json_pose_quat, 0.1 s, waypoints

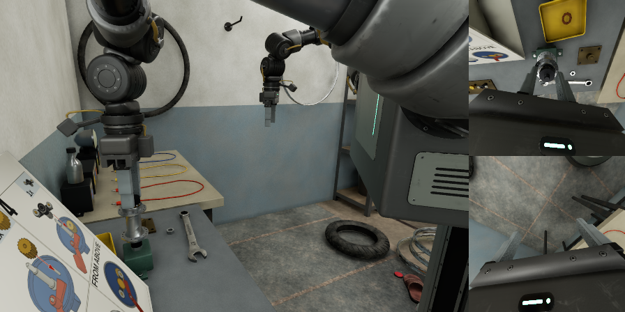R 396 -495 1008, 0 0 -100, 0 100 0, 110. L 541 176 947, -1 0 -100, 38 -92 0, 36. Camera 231 547 1146, 28 -92 -26, -96 -29 1
{"right": {"position": [0.396, -0.495, 1.008], "rotation": [0.000, 0.000, -1.000, 0.000], "gripper": 0.110}, "left": {"position": [0.541, 0.176, 0.947], "rotation": [0.002, -0.981, -0.196, 0.003], "gripper": 0.036}}

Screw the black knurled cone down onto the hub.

{"right": {"rotation": [0.000, -0.004, -1.000, 0.000]}, "left": {"position": [0.542, 0.175, 0.948], "rotation": [0.001, -0.840, -0.542, 0.002]}}
